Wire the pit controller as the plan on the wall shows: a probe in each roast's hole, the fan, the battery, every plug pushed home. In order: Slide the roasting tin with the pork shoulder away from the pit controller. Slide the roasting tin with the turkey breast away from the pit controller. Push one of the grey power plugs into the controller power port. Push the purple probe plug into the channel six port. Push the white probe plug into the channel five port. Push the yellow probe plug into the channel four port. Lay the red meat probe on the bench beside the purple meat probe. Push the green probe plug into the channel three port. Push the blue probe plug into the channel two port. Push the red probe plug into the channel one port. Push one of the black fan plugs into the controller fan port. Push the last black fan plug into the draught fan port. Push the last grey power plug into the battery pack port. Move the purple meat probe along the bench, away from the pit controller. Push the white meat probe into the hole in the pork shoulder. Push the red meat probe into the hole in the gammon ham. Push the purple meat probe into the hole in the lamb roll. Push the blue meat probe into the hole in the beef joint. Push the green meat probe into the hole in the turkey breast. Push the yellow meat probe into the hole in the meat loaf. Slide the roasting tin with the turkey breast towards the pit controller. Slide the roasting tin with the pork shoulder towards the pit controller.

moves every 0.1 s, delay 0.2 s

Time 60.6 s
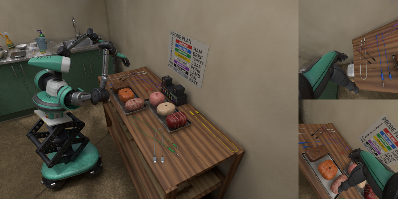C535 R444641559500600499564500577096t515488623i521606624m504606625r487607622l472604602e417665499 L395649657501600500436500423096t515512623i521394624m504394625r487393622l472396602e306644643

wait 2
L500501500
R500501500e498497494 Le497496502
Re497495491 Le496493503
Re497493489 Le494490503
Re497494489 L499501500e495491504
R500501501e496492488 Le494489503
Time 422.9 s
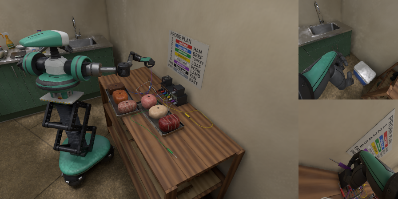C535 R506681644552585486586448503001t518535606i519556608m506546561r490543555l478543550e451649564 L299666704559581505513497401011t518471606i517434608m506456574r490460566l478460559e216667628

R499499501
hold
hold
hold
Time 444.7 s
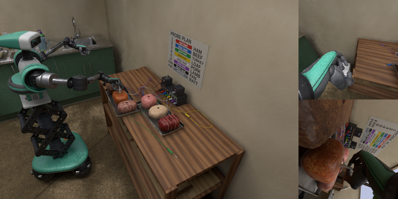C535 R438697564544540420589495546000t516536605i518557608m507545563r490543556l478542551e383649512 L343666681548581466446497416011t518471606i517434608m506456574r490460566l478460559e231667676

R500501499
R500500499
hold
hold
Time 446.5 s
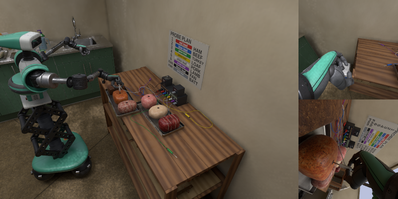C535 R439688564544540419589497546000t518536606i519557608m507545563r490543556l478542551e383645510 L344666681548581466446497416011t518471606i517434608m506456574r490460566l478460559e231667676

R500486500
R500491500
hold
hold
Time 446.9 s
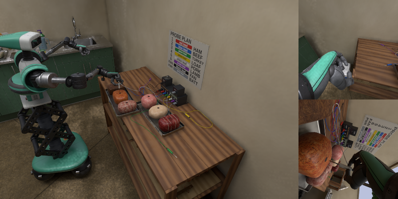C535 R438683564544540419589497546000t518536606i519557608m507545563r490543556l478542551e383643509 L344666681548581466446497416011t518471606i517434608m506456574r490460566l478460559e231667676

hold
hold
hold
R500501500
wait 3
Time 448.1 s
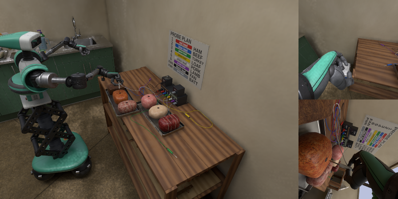C535 R439685564544540419589497546000t518536606i519557608m507545563r490543556l478542551e383644510 L344666681548581466446497416011t518471606i517434608m506456574r490460566l478460559e231667676

R500505500
R500505500
R499505500499500500500
R499503500t501522484
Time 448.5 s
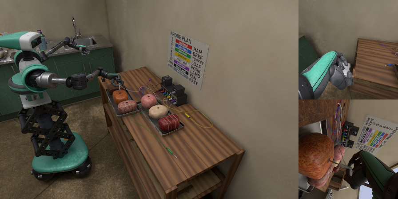C535 R439687564544540419589497546000t518536606i519557608m507545563r490543556l478542551e383645510 L344666681548581466446497416011t518471606i517434608m506456574r490460566l478460559e231667676

hold
R500500500
hold
hold
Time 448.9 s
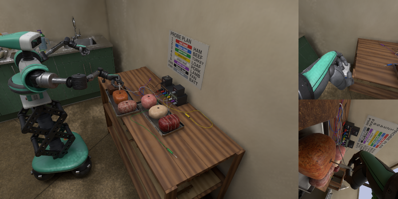C535 R439688564544539419589497546000t517536606i519557608m507545563r490543556l478542551e383646510 L344666681548581466446497416011t518471606i517434608m506456574r490460566l478460559e231667676

R499505500499499499500e500498502
R498511501
R499514501499500499500
R499515500
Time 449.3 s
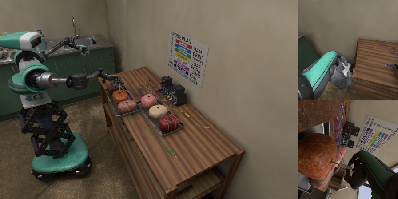C535 R439690564545538419588497547000t517536606i519557608m507545563r490543556l478542551e383645511 L344666681548581466446497416011t518471606i517434608m506456574r490460566l478460559e231667676

R500516499
R500516499
R500519499
R500516499
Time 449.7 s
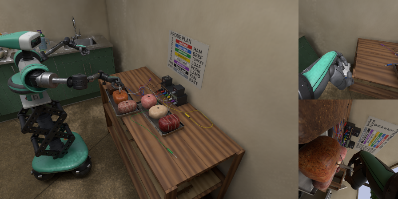C535 R439695564545538419588496546000t516536605i518557608m507545563r490543556l478542551e383648513 L343666681548581466446497416011t518471606i517434608m506456574r490460566l478460559e231667676

R500512498
R500508498
R500504498t506521485
R500500498
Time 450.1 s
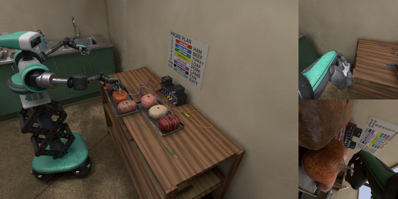C535 R439697564545538419588495547000t514537605i518557608m507545563r490543556l478542551e383649513 L343666681548581466446497416011t518471606i517434608m506456574r490460566l478460559e231667676

R500499498
hold
hold
R500501499t503517490i504482488
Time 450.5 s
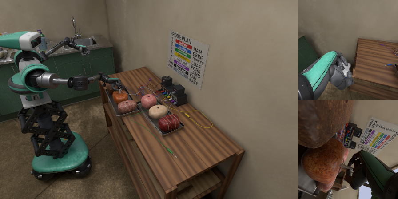C535 R439697564545538419588496547000t516536605i519557608m507545563r490543556l478542551e383649513 L344667681548581466446497416011t518471606i517434608m506456574r490460566l478460559e231667676

Rt501506497i501493497
R500500499t500499500i500500501
Rt500499500i500501500
Rt500498499i500501499
Rt500498499i500501499
Rt500494501i499506499m500500502r500499501l500499501
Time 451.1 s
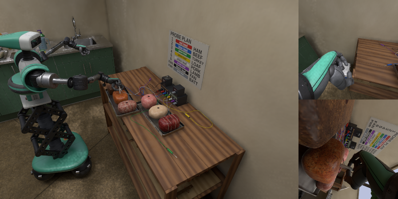C535 R438697564544538419588496547002t516535606i518559608m507545563r490543556l478542551e383649513 L344666681548581466446497416011t518471606i517434608m506456574r490460566l478460559e231667676

Rt500493502i499508500m500499506r500499502l500499504
Rt501496501m500498507r500498506l500499503
Ri500502500m500499507r500499504l501499506
R499500501m500500506
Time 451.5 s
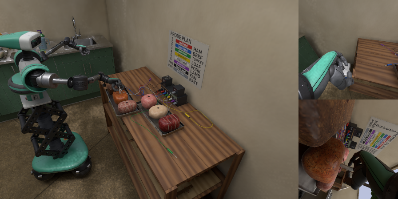C535 R439697564544538419588497547012t516528606i517566607m507544567r490542557l478540553e383649513 L344666681548581466446497416011t518471606i517434608m506456574r490460566l478460559e231667676

R497498506i500499500r500498503l501499504
R494496512r500498503l500500502
R489491521r500499503l500500501
R486484527e501493522
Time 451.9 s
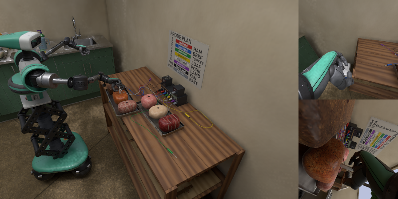C535 R438697565544538419588496547012t517528606i517566607m507543574r490540563l479539559e384649514 L344666681548581466446497416011t518471606i517434608m506456574r490460566l478460559e231667676

R488469523505503498500r500501501e501488519
R494456513511507495500r500501501e500485508
R500450503515509494500r500501501e500486500
R505450496516510494500e499484494
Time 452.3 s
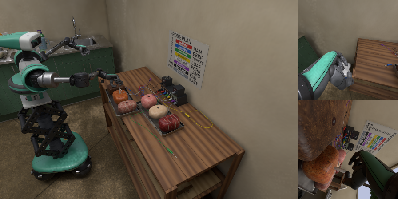C535 R433688574543540419589493544012t517528606i517566608m507543574r490540565l479539559e384645521 L344667681548581466446497416011t518471606i517434608m506456574r490460566l478460559e231668676

R514457486516510494500
R523464478516510493500
R531479471516510493500
R535490467516510493500
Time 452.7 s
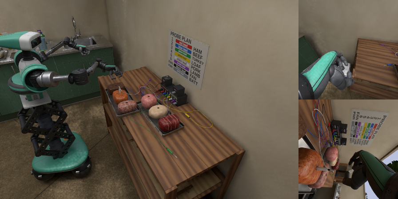C535 R437669572536555425593477528012t517528606i517566608m507543574r490540566l479539559e383640516 L344666681548581466446497416011t518471606i517434608m506456574r490460566l478460559e231667676

R536499465515510493500
R536504464515510493500e498503481
R535509465516509493500
R533512467516509494500
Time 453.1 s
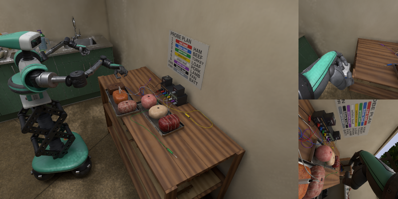C535 R450667559532567433593464508012t517528606i517566608m507543574r490540566l479539559e383641507 L344666681548581466446497416011t518471606i517434608m506456574r490460566l478460559e231667676

R526513473513507495500
R519511481509506496500
R510507490505503497500
hold
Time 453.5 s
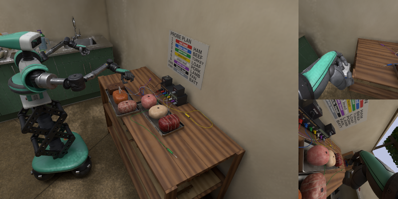C535 R462672547530577444590457489012t517528606i517566608m507543574r490540566l479539559e382644502 L344666681548581466446497416011t518471606i517434608m506456574r490460566l478460559e231668676

hold
hold
hold
hold
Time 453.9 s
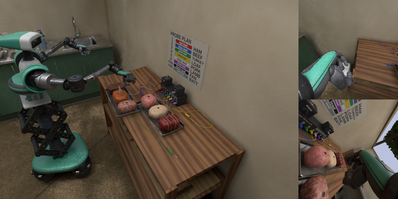C535 R464673546530578446589456486012t517528606i517566608m507543574r490540566l479539559e382644502 L344666681548581466446497416011t518471606i517434608m506456574r490460566l478460559e231668676

Rt513506503i499509505m499500506r500500502
Rt535523500i500534510m498510531r500498515l500499506
Rt546541489i502557503m497553551r496523547l496507530
Rt535554475i506563485m498597529r493574548l486541544
Rt508554467i509543479m500597495r491604512l477575524
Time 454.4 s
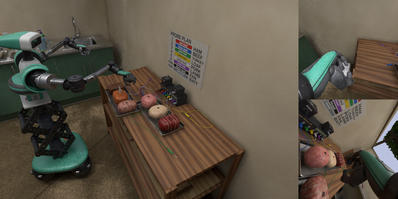C535 R464673545530578446589456486012t541540609i516588617m505546595r491538576l479538563e382644502 L344666681548581466446497416011t518471606i517434608m506456574r490460566l478460559e231668676

Rt490539474i508519485m501559476r496580484l484571498
Rt493518484i504503497m501513491r500527487l494536488
Rt495504499i498489511m500494505r501502498l499510492
Rt498486510i491460527m499456520r501477514l500496503
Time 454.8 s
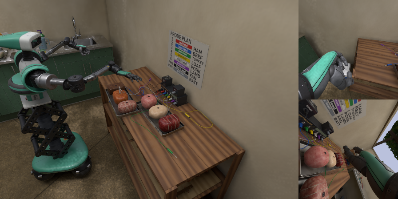C535 R464673546530578446589456486030t561601575i526642598m504650605r482639602l458612594e382644502 L344666681548581466446497416011t518471606i517434608m506456574r490460566l478460559e231668676

Rt488471515i491428527m500413502r504429509l507466512
Rt476458509i495422514m502408465r507407474l517431496
Rt469456497i499449501m503443451r506432453l518433466
Rt477470494i501478497m502482467r503474454l506461459
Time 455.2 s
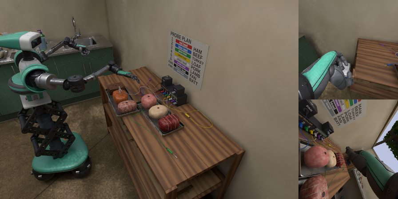C535 R464673546530578446589456486000t551583587i516588628m503579621r485588619l463594603e382644502 L344666681548581466446497416011t518471606i517434608m506456574r490460566l478460559e231668676

Ri500494499l504491472
Rt495495498m500499495l503500491
Rt496497498l501500496
Ri501496499 B503500501
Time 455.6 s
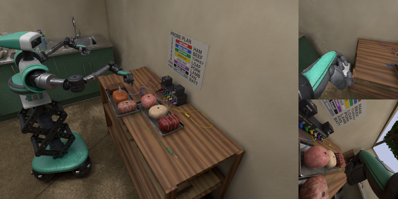C535 R464673546530578446589456486000t524547582i517552626m506544578r490540567l476539562e382644502 L344666681548581466446497416011t518471606i517434608m506456574r490460566l478460559e231668676

B508501504
B515501508
B521502511
B527502513
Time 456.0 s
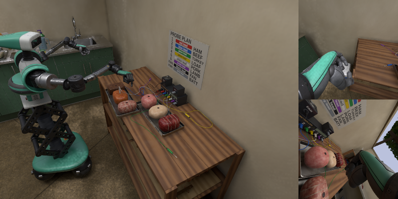C535 R465673548531578446589456486000t521544580i517548625m506543574r490540566l477539560e384644505 L344666682548581466446497416011t518471606i517434608m506456574r490460566l478460559e232668678

B531503515
B535503517
B538503519
B540503520
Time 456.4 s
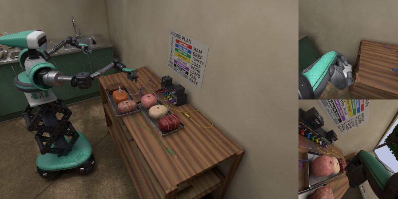C535 R474673564533578447589456490000t521544580i518548625m506543574r490540566l477539560e395644518 L348666693550581468450497414011t518471606i517434608m506456574r490460566l478460559e236668685

B541504521
B541504521
B540503520
B538503519
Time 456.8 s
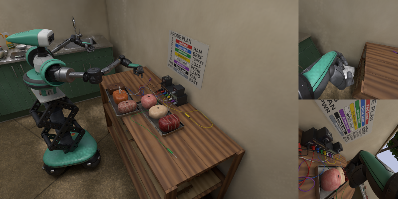C535 R486673586536578449590456495000t521544580i518548625m506543574r490540566l477539560e410644537 L352666709551581471455497411011t518471606i517434608m506456574r490460566l478460559e241668694

B534503517
B530503515
B525502512
B520501510
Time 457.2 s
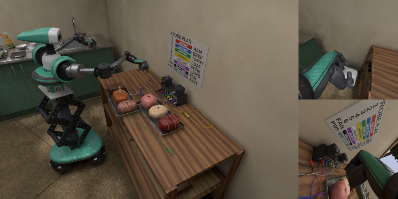C535 R495673608538578451590456500000t521544580i518548625m506543574r490540566l477539560e421644553 L355667723553581473459497409011t518471606i517434608m506456574r490460566l478460559e245668702

B513501507
B507501503
hold
hold
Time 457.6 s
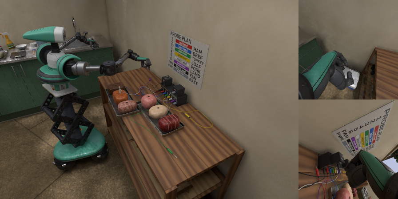C535 R499673619539578452590456502000t521544580i518548625m506543574r490540566l477539560e425644561 L356667730553581475462496408011t518471606i517434608m506456574r490460566l478460559e246668705

hold
hold
hold
hold
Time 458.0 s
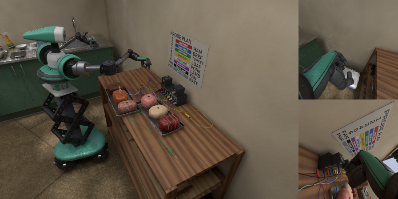C535 R499673618540578452590456502000t521544580i518548625m506543574r490540566l477539560e425644561 L356666730553581475461497408011t518471606i517434608m506456574r490460566l478460559e246668705

hold
R505509496504502499500
R512520492507504498500
R519532487511506498500
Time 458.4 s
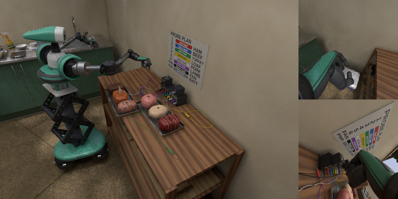C535 R499673618540578452590456502000t521544580i518548625m506543574r490540566l477539560e425645561 L356666730553581475461497408011t518471606i517434608m506456574r490460566l478460559e246668705

R523538485514508497500
R524542484515508497500
R523543484513507497500
R521544484508504498500
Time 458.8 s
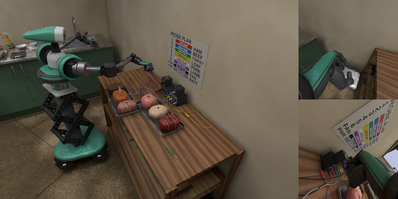C535 R507687613538584462588454486000t521544580i518548625m506543574r490540566l477539560e425650560 L356666730553581475462497408011t518471606i517434608m506456574r490460566l478460559e246668705

R519544485e499512505
R515538487
R511530490500500500500
R507524492
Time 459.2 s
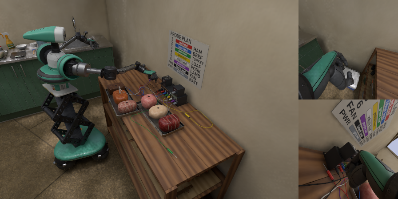C535 R515705608538587468586454477000t521544580i518548625m506543574r490540566l477539560e425656561 L356666730553581475462497408011t518471606i517434608m506456574r490460566l478460559e246667705

R505518494
R503510496
hold
hold
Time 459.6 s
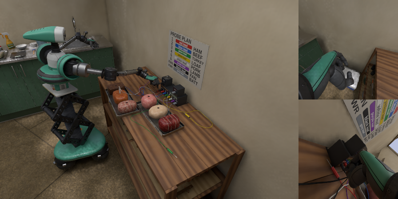C535 R518714604538587468586454476000t521544580i518548625m506543574r490540566l477539560e424659563 L356666730553581475462497408011t518471606i517434608m506456574r490460566l478460559e246667705

R500499501
hold
hold
hold
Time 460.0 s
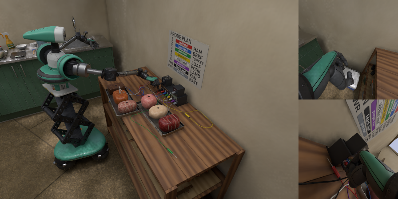C535 R518714604538587468586454477000t521544580i518548625m506543574r490540566l477539560e424659563 L356666730553581475461497408011t518471606i517434608m506456574r490460566l478460559e246667705

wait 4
R501503500
R502507500
R503510500
R503509499
R503509498
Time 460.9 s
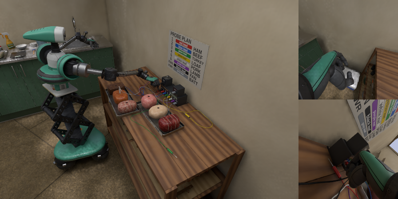C535 R519716605538587468586454477000t521544580i518548625m506543574r490540566l477539560e424660565 L356666730553581475462497408011t518471606i517434608m506456574r490460566l478460559e246667705

R503509497
R503509496
R502509497i499501500
R498508503
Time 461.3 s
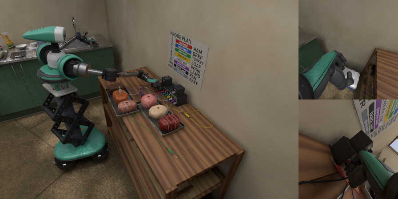C535 R520720604538587468586454477000t521544580i518547624m506543574r490540566l477539560e424662566 L356666730553581475462497408011t518471606i517434608m506456574r490460566l478460559e246667705

R494506509
R492503514
R491501515i500502501
R491500515
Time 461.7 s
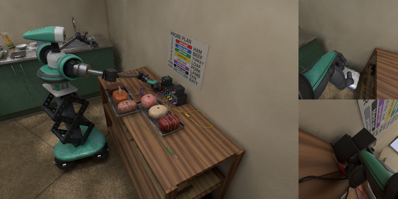C535 R519723606538587468586454477000t521544580i517546624m506543574r490540566l477539560e423663569 L356666730553581475461497408011t518471606i517434608m506456574r490460566l478460559e246667705

R492498514
R496488508e502492501
R498477503
R494467505
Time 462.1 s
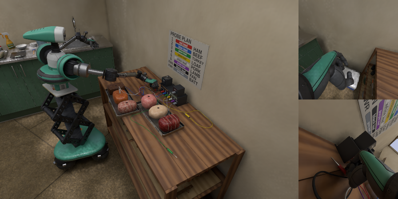C535 R516723612538587468586454477000t521544580i518548625m506543574r490540566l477539560e423663571 L356666730553581475462497408011t518471606i517434608m506456574r490460566l478460559e246668705

R488464511
R486468512
R488478511
R493489506
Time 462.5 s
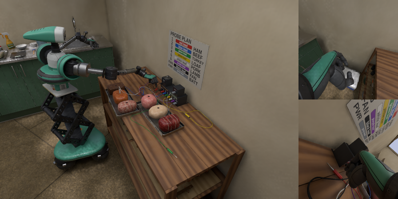C535 R513710615538587468586454477000t521544580i518548625m506543574r490540566l477539560e425657567 L356666730553581475461497408011t518471606i517434608m506456574r490460566l478460559e246668705

hold
R500499500
R500500500
hold
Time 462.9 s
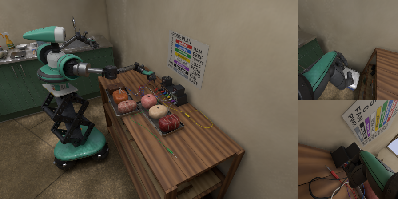C535 R510706617538587468586454477000t521544580i518548625m506543574r490540566l477539560e425656567 L356666730553581475461497408011t518471606i517434608m506456574r490460566l478460559e246668705

Rt500500508i499509502
Rt498492529i497528504
Rt496467543i497545502l501500500
Rt495449534i499548498
Rt496454515i500535495l501500500
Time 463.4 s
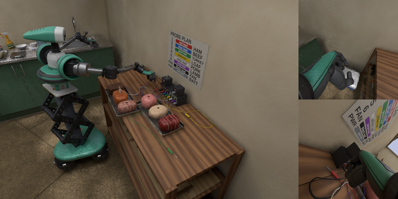C535 R510706617538587468586454477006t519536609i515570629m506543574r490540566l478539560e425657567 L356666730553581475461497408011t518471606i517434608m506456574r490460566l478460559e246668705

Rt498472499
hold
hold
hold
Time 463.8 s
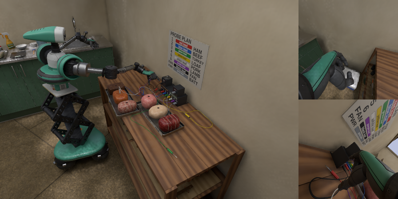C535 R510706617538587468586454477069t515490623i515603625m506543574r490540566l478539560e425657567 L356666730553581475461497408011t518471606i517434608m506456574r490460566l478460559e246668705

hold
R500499499502500500500t500510501i500495501
R500500499504501501500t500515501i500489501
R500500499506501501500t500515498i500488500
R500501499507501502500t500512493
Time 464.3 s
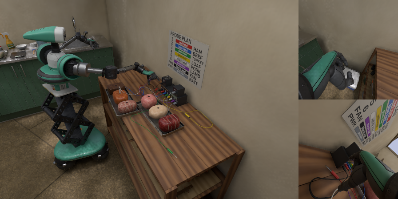C535 R510706617537588470586455475058t515497624i515597626m506543574r490540566l478539560e425656566 L356666730553581475461497408011t518471606i517434608m506456574r490460566l478460559e246668705

R499501498509501502500t501513484i500492490
R499501498510501502500t501510485i501489483
R499501499510501502500t501510490i501490484
R500501499510501502500t501511496i501491491
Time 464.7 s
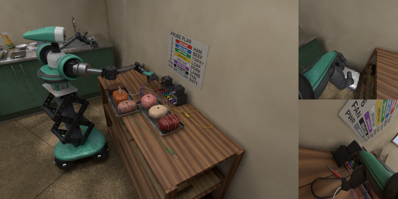C535 R510706617535592480586460469033t516514610i516582617m506543574r490540566l478539560e425656563 L356666730553581475461497408011t518471606i517434608m506456574r490460566l478460559e246668705

R499502499510502502500t501511499i501490498
R499501498510502502500t500504500i501489500
R499502498510501503500t500503500i500495500
R500501499510501502500t500499500
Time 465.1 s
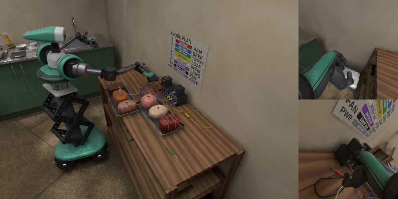C535 R510707617532594492587468462016t517525607i517569608m506543574r490540566l478539560e424656559 L356666730553581475461497408011t518471606i517434608m506456574r490460566l478460559e246668705

R500502498509501502500t500503498i501493497m500500499r500500498l501501499
R500501498510501502500t500498500i500498500m500500501r501500500l501500500e500496491
R499502498510501503500t500502500i500499500m500500501
R499501499510502503500t501509497i501493497m500500499r500500499l500500499
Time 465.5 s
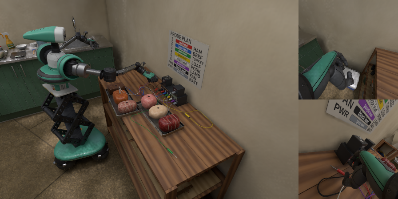C535 R509708617529596505587476457012t517527606i518564607m506543574r490540565l479539559e424656555 L356666730553581475461497408011t518471606i517434608m506456574r490460566l478460559e246668705

R499502499510502502500t500501500i500501500m500501500r499500500l500500501
R500502498510501502500t500500501i500502501l500500501
R499502498508501502500t500497502m500500501r500500501l500500501
R499501499507501502500
